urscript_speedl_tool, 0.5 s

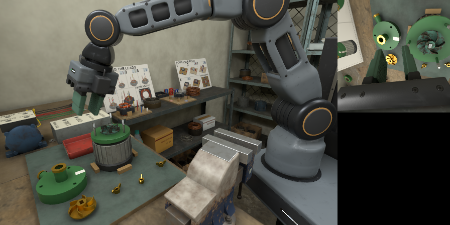R -206 144 440, -37 93 -5, 62 28 73, 30. Base. Camera 1259, -1 34 94, 100 2 0

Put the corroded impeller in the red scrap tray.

speedl(in_tool([0.004, 0.104, -0.004, -0.51, -0.40, 0.22]), a=5)
rq_move(174)
set_base([0.000, 0.000, 0.000])
